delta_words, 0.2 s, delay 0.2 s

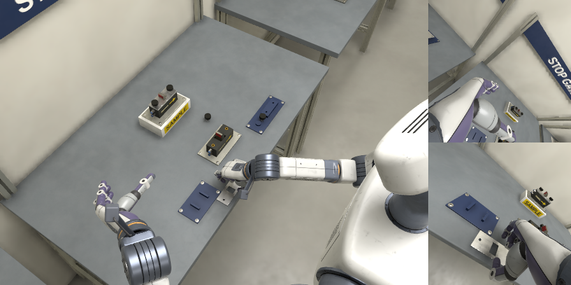R 54 1153 634, 0 100 0, -84 1 55, 29, tips 16 16 107, 16 78 108, 6 43 75, -10 40 66, -21 40 59. L -191 732 413, 15 25 96, 92 -39 -4, 96, tips 15 12 123, 21 -106 124, 4 -106 125, -13 -107 122, -28 -104 102. Camera 1175, 0 82 58, 100 0 0

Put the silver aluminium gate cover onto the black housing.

R down 23 tipaway 0t500500500i500501500m500500500r500500500l500500500 L right 0
